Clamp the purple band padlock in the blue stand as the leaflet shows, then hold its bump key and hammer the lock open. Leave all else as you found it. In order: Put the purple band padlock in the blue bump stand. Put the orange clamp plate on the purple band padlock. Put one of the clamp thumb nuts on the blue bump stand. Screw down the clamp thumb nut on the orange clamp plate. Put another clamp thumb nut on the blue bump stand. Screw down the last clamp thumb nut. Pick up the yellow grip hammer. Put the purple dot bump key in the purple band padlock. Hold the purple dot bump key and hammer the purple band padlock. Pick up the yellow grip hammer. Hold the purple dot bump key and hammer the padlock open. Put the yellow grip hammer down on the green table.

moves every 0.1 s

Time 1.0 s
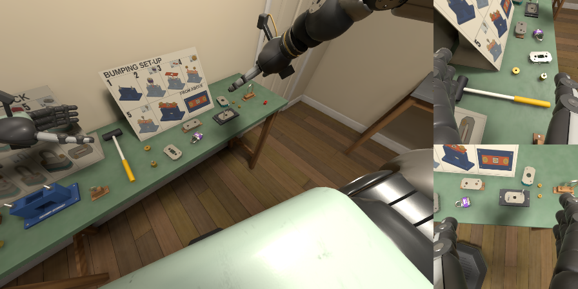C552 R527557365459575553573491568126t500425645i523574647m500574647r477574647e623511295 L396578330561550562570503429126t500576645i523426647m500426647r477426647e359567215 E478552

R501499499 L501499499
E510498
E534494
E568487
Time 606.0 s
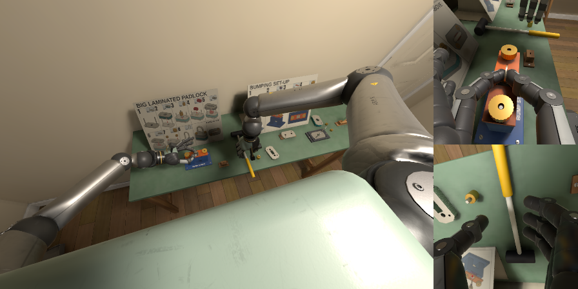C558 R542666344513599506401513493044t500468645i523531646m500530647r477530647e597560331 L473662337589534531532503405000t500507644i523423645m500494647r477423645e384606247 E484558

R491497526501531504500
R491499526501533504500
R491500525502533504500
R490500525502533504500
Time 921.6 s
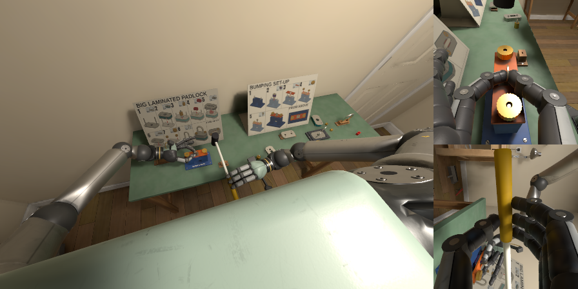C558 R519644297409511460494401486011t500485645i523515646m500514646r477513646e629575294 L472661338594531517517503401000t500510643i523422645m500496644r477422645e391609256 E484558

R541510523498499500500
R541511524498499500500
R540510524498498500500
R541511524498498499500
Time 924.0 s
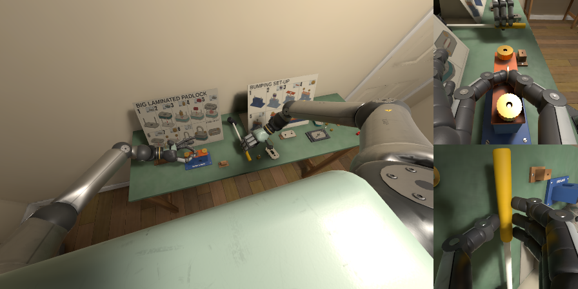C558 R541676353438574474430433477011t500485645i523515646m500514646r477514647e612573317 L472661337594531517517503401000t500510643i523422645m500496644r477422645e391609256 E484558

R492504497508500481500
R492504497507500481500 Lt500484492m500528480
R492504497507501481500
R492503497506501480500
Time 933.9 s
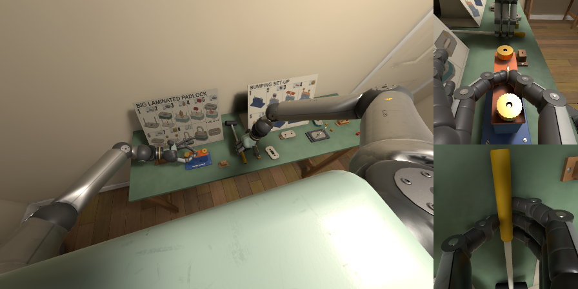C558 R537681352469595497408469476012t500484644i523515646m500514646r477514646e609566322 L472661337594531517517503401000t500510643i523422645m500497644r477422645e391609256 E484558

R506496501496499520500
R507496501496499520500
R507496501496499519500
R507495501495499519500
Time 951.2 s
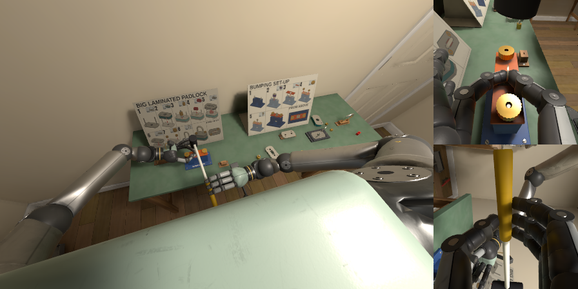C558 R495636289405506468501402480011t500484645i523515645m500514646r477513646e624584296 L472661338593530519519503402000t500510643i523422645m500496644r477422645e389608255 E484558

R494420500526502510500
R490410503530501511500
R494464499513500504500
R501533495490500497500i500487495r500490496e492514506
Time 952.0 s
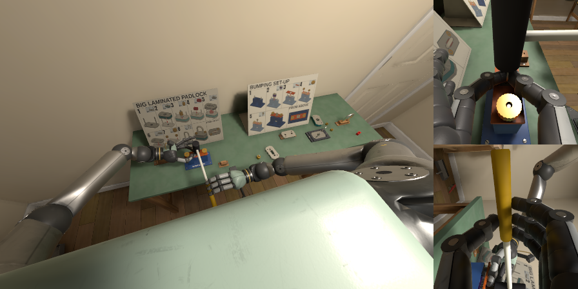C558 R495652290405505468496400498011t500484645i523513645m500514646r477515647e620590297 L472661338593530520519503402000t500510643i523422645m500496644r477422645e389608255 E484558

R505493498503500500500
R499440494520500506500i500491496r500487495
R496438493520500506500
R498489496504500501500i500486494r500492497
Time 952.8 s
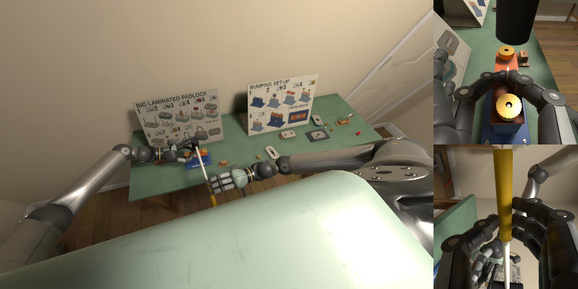C558 R495643289405505469498401487012t500484645i523515645m500513646r477513646e623586296 L472661338593530519519503402000t500510643i523422645m500496644r477422645e389608255 E484558

hold
L500500500500504500500
L500500502500511500500
L500499503500513500500
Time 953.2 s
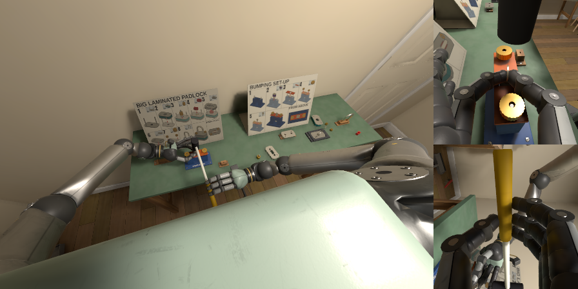C558 R495643289405506469498401487012t500484645i523515645m500513646r477513646e623586296 L472661339595530510509504401000t500510644i523422645m500497644r477422645e391605262 E484558

hold
L500499500500502501500
Lt500481490m500524484
L500499499500500500500
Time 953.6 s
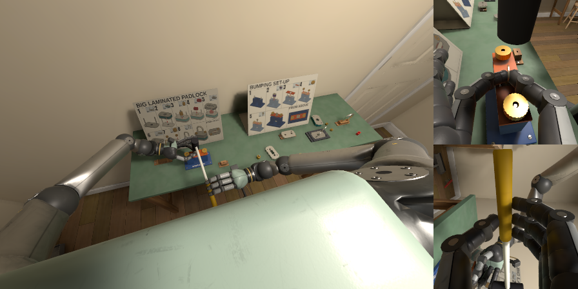C558 R495643289405505469498401487012t500484645i523515645m500513646r477513646e623586296 L472661339595531506506503400000t500511644i523422645m500497643r477422645e392603267 E484558

L500500498500497500500
L501500496500489500500
L501500494500484500500
L501500493500484500500
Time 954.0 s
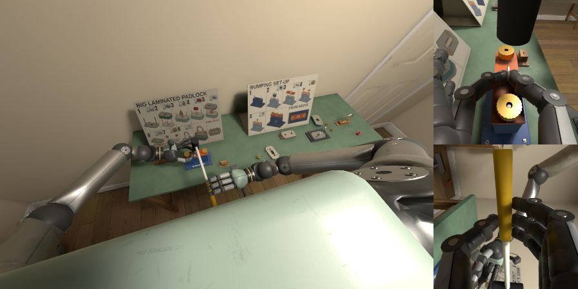C558 R495643289405505469498401487012t500484645i523515645m500513646r477513646e623586296 L473661338593531522522503402000t500510643i523422645m500497644r477422645e389608256 E484558

L501499495500488500500
L501499496500494499500
Lt500483491m500526483
hold
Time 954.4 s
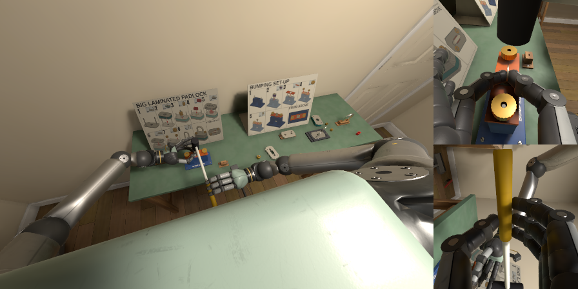C558 R495643289405505469498401487012t500484645i523515645m500513646r477513646e623586296 L472661337591531529530503405000t500510643i523422645m500496644r477422645e388611247 E484558

hold
hold
L500498497
hold
Ri500487496r500490496
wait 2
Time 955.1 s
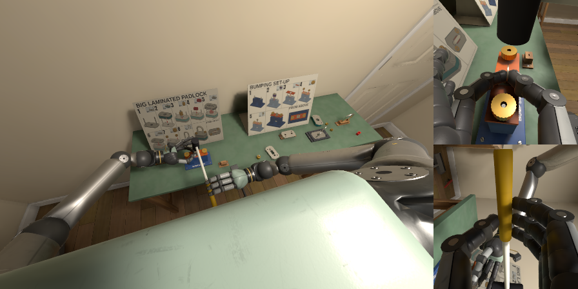C558 R495643289405505469498401487012t500484645i523515646m500513646r477512646e623586296 L472661337591531529530503405000t500510643i523422645m500496644r477422645e388611247 E484558

L500497497
hold
hold
L500496497
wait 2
L500498498
L500499498
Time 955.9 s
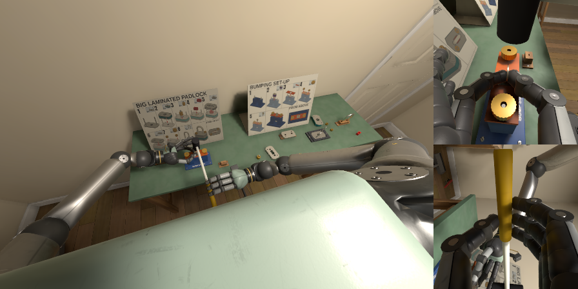C558 R495643288405505469498401487012t500484645i523515646m500513646r477512646e623586295 L472661337591531529530503405000t500510643i523422645m500496644r477422645e388611247 E484558

L500500497
hold
hold
L500501497
L500502497
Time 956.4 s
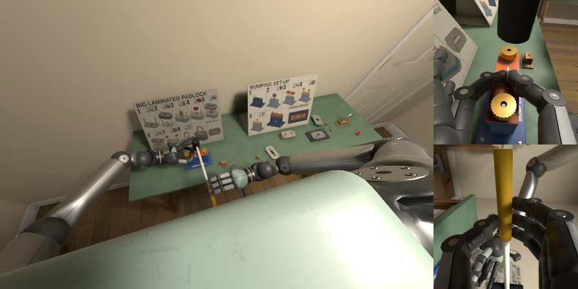C558 R495643289405505469498401487012t500484645i523515646m500513646r477512646e623586296 L472661337591530529530503405000t500510643i523422645m500496644r477422645e388611247 E484558

hold
L500502497500500501500
hold
hold
L500504497
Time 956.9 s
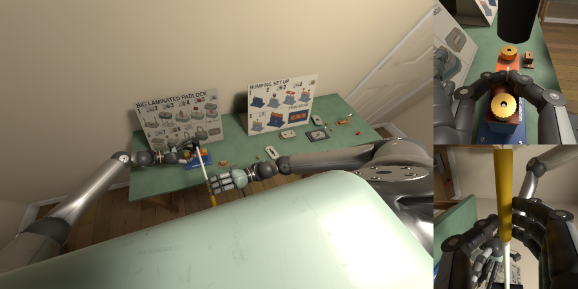C558 R495643289405505469498401487012t500484645i523515646m500513646r477512646e623587296 L472661338591530529530504405000t500510643i523422645m500496644r477422645e388611247 E484558

L500505497
hold
hold
L500506497
L500508497
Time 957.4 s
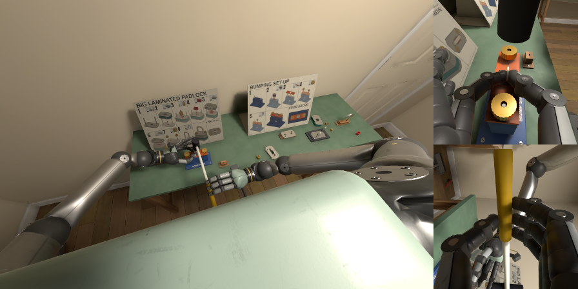C558 R495643289405505469498401487012t500484645i523515646m500513646r477512646e623587296 L472661338591530529529504405000t500510643i523422645m500496644r477422645e388611248 E484558

hold
hold
hold
L500503497
L500499497
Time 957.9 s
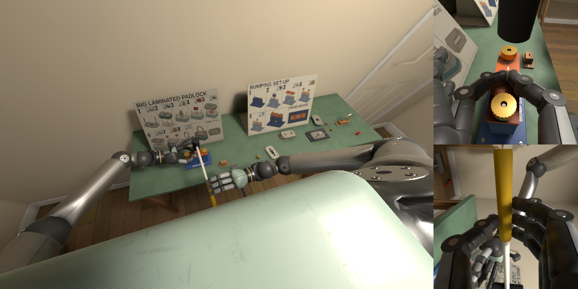C558 R495643289405505469498401487012t500484645i523515646m500513646r477512646e623587296 L472661338591530529529504405000t500510643i523422645m500496644r477422645e388611248 E484558

hold
hold
hold
hold
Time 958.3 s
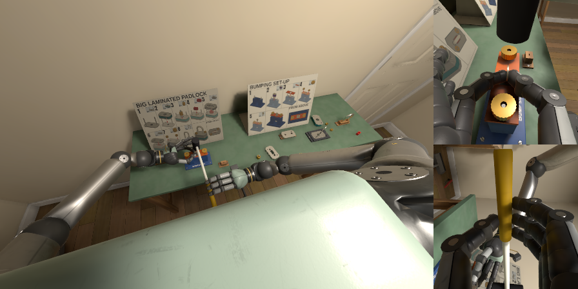C558 R495643289405505469498401487012t500484645i523515646m500513646r477512646e623586296 L472661337591531529530504405000t500510643i523422645m500496644r477422645e388611247 E484558

L500500499500504500500
L500499500500507500500
L500499500500505500500
L500499500500502500500
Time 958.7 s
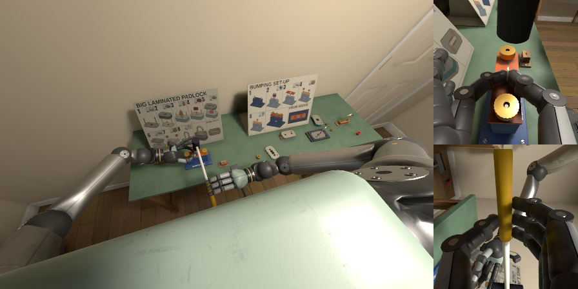C558 R495643289405505469498401487012t500484645i523515646m500513646r477512646e623586296 L472661338592531523524503403000t500510643i523422645m500496644r477422645e389609252 E484558

Ri500486494m500489496
hold
hold
L500500500500502500500
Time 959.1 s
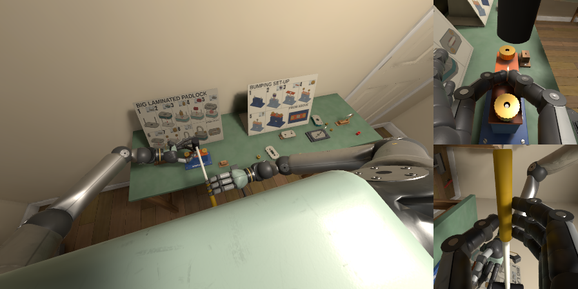C558 R495643289405505469498401487012t500484645i523515646m500514646r477513646e623586296 L472661338592531523523503403000t500510643i523422645m500496644r477422645e389609252 E484558

L499499501500504500500
hold
hold
hold
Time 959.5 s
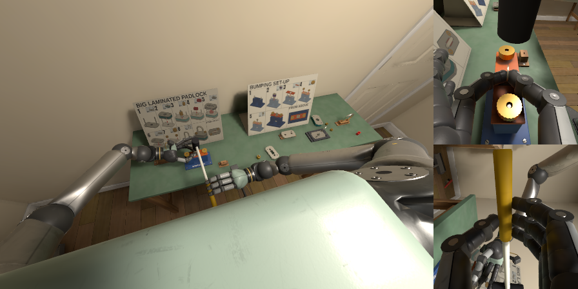C558 R495643289405505469498401487012t500484645i523515646m500514646r477513646e623586296 L472661338593531519519503402000t500510643i523422645m500497644r477422645e389608255 E484558

L500500500500503500500
L500500501500505500500
L500499501500504500500
hold
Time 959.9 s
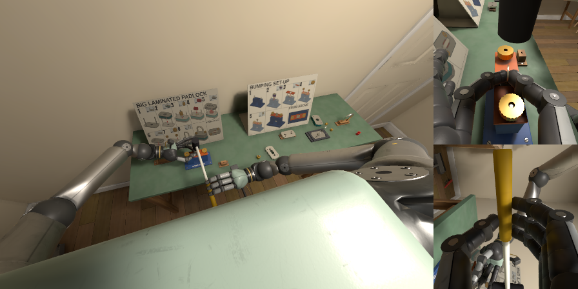C558 R495643289405505469498401487012t500484645i523515646m500514646r477513646e623586296 L472661338594531515514503401000t500510643i523422645m500497644r477422645e390606259 E484558

hold
hold
L500499500501502500500
L500499500501503500500
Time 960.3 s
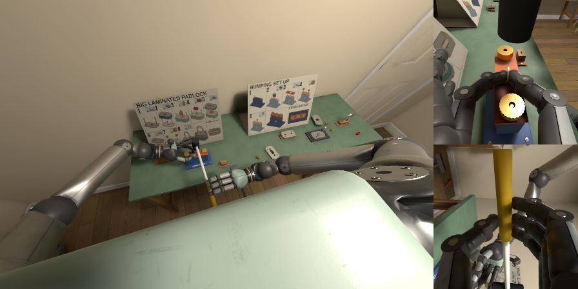C558 R495643289405505469498401487012t500484645i523515646m500514646r477513646e623586296 L472661338594531513513503401000t500510643i523422645m500497644r477422645e391606261 E484558

L499499500500502500500
L500499500500501500500
hold
hold
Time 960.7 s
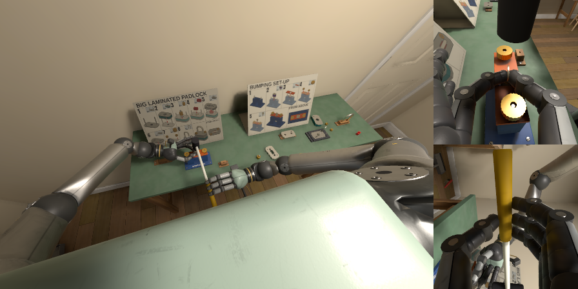C558 R495643289405505469498401487012t500484645i523515646m500514646r477513646e623586296 L472661338595531511511503401000t500510643i523422645m500497644r477422645e391605262 E484558

L500500500500502500500
L499499501500504500500
hold
hold
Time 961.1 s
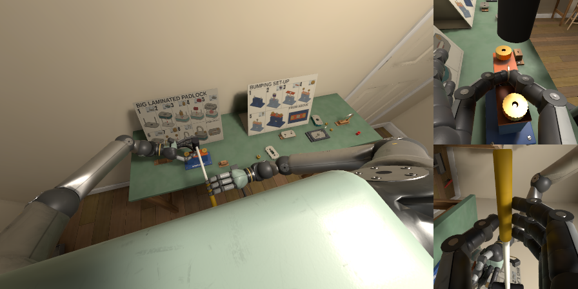C558 R495643289405505469498401487012t500484645i523515646m500514646r477513646e623586296 L472661339595531508507503400000t500511644i523422645m500497643r477422645e392604265 E484558

hold
L500499501500502500500
L499499501500503500500
hold
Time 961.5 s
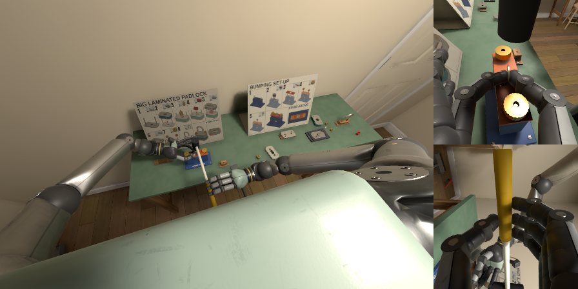C558 R495643289405505469498401487012t500484645i523515646m500514646r477513646e623586296 L472661339595530505505503400000t500511644i523422645m500497643r477422645e393603268 E484558

L499499501501501500500
hold
hold
L500500501500502500500
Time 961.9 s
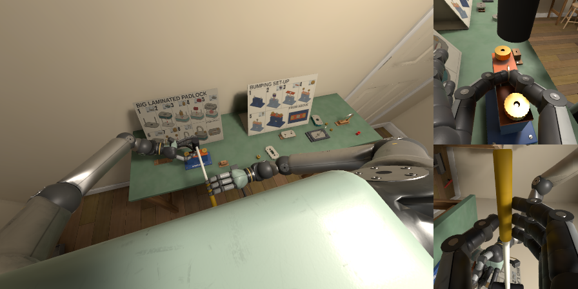C558 R495643289405505469498401487012t500484645i523515646m500514646r477513646e623586296 L472661339595530505504503400000t500511644i523422645m500498643r477422645e393602268 E484558

L499499501500504500500
L499499501t500481490m500524485
hold
hold
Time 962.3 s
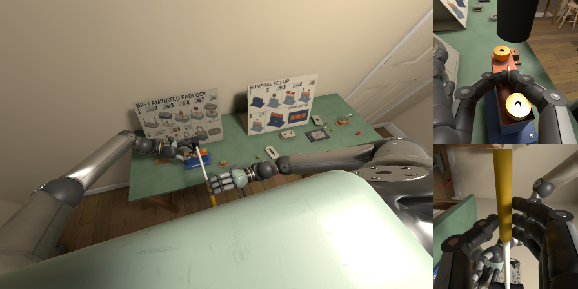C558 R495643289405505469498401487012t500484645i523515646m500514646r477513646e623586296 L472661339595530501501503400000t500511644i523422645m500498643r477422645e394601271 E484558

R502475497509500502500
R503448496519500504500e518466498
R492422499527500507500e517460500
R482419500527500509500
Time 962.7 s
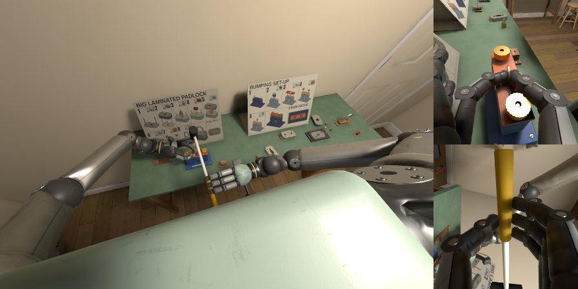C558 R494623289405507471504407464012t500484645i523515646m500513646r477512646e628575296 L472661339595530502501503400000t500511644i523422645m500498643r477422645e394601271 E484558

R487476497508500503500
R499548495485500495500
R507589501471500491500
R511603508466500489500
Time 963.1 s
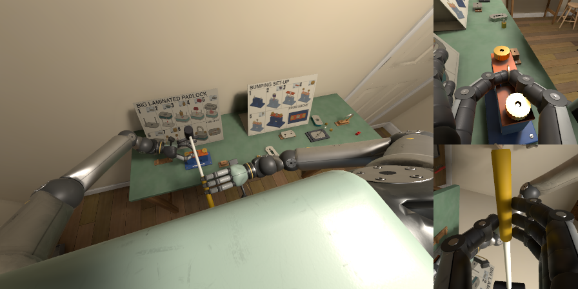C558 R493634289405507470500403475012t500484645i523514645m500513646r477513646e625582297 L472661339595530502501503400000t500511644i523422645m500498643r477422645e395601272 E484558

R513590509471500490500e473540505
R515516503495500498500
R517435497521500506500i500491496r500485494
R510428492523500506500
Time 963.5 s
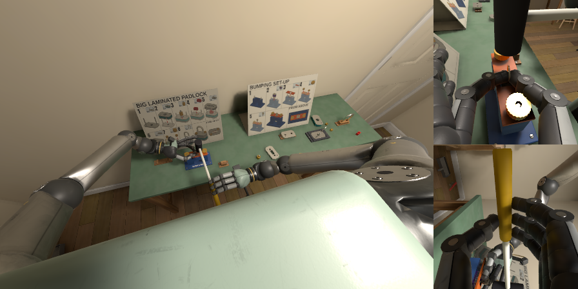C558 R500642290405507469498401485012t500484645i523515646m500514646r477512646e625582295 L472661339595530501501503400000t500512644i523422645m500498643r477422645e394601271 E484558

R495489492504500501500i500487495r500490496
R486528497491500497500
R490522500
R497506499
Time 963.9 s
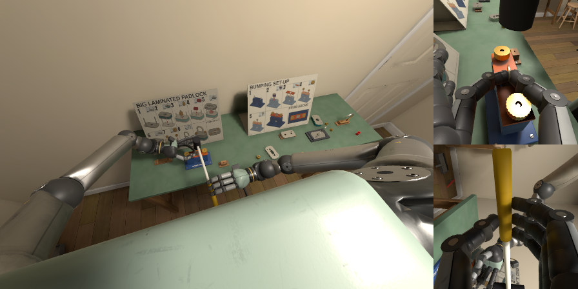C558 R497643289405508469497401486012t500484645i523514645m500514646r477513646e624584296 L472661339595530501500503400000t500512644i523422645m500498643r477422645e395601271 E484558

hold
R500499498
R501489499504499501500
R503467499511498502500 Lt500480489m500522486
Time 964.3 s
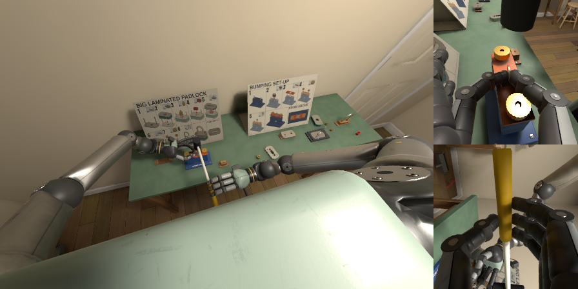C558 R497641288406508468497401484012t500484645i523514645m500514646r477513646e624584296 L472661339595530502501503400000t500512644i523422645m500498643r477422645e394601271 E484558

R498442499519499504500
R483420499526499508500
R478442496519499507500
R489510494497500499500e491512508
